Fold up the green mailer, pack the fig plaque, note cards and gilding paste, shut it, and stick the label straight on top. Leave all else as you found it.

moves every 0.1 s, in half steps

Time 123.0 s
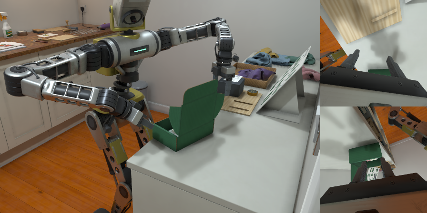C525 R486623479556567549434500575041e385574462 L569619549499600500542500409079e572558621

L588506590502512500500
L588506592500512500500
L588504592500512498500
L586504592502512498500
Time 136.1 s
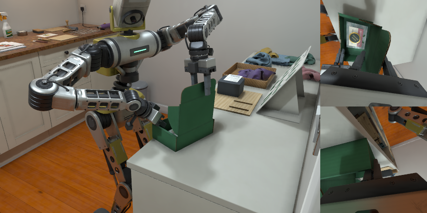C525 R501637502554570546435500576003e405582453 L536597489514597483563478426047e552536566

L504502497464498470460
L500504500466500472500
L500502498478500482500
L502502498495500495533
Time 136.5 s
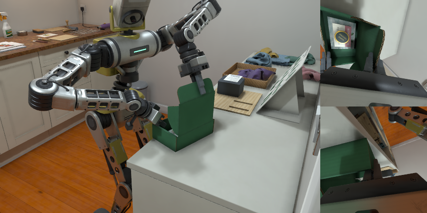C525 R501637502554570546435500576003e405582453 L536597489532587462557450434007e551530571

L505502493516500511500
L508504490531500525540
L510510488539500534537
L510518488539500534540
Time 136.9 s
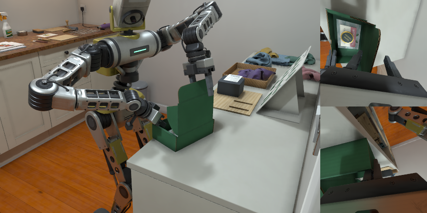C525 R501637502554570546435500576003e405582453 L537598487518596480563473427076e551536566

L508530488534500530523
L506536491527500526500
L505536495515502514500
L502532498502502502500
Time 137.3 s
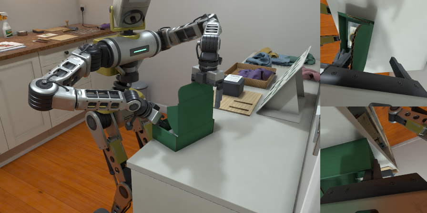C525 R501637502554570546435500576003e405582453 L539605485500600499565500424099e550546557

L502532500493500493500
L502542498490500492500
L503556495488500490500
L503564495488500490500
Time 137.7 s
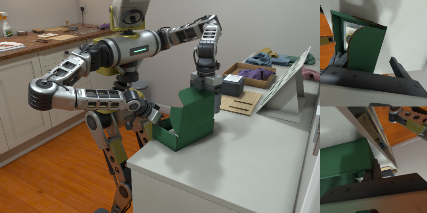C525 R501637502554570546435500576003e405582453 L539611485505600494565493424099e551547558

L500554498486500490500
L500542498488500490500
L500526498
L498508500
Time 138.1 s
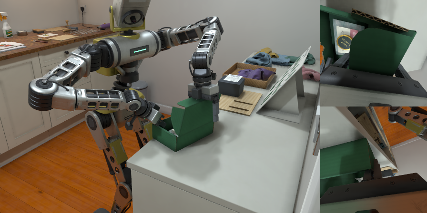C525 R501637502554570546435500576003e405582453 L539620485511599488564484425099e553549559

L492486510503498504500e499486506
R500500500500500500521 L485462519507498507500e498476511
L480438524510500510500e496470513
L480426522512500510500
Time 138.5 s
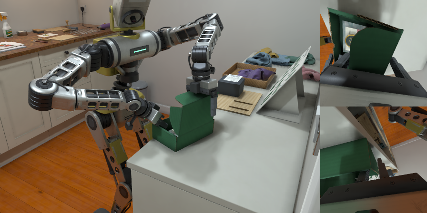C525 R501637502554570546435500576024e405582453 L536613488506600492565490425099e553545561

L484434513509500506500
R495494495 L488452502505500505500
R473462474 L489464496503500504500
R450430448498496498500 L489464496502500502500
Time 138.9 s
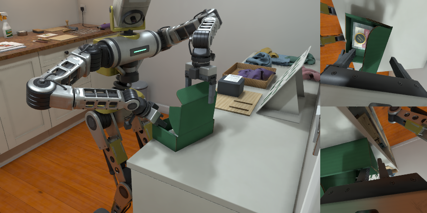C525 R499633500554571546435500576024e401580454 L533601490502600497565496424099e550541561

R441426421490484488500 L487464496502500502500
R445444402480470477495 L489464494502500502497
R464470391471456467500 L491466494502500502500
R486492391468448459494 L490466492502500502495
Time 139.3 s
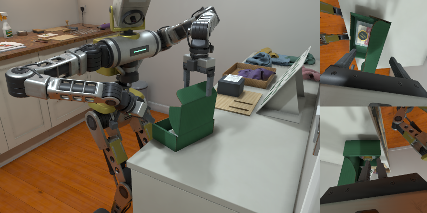C525 R488621480556569547423521561019e386575461 L531593489501600499565498424096e547538559

R516508401466444458500 L490468488502500502500
R539518415464442460495e561514466 L489472486502500502492
R553524423462442460500e579518463 L491478483
R560526430462444458495e587520466 L491480483500500500493
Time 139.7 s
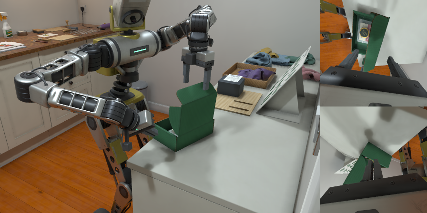C525 R494624461555565553419556516005e397578456 L529587486500600500565500424083e543537556

R573530452466446461500e595532472 L489482484
R586534482469450465500e600536480 L489484484500500500493
R595540529479462475500e594534489 L491488485
R595538566487476484500e584526495 L494490489
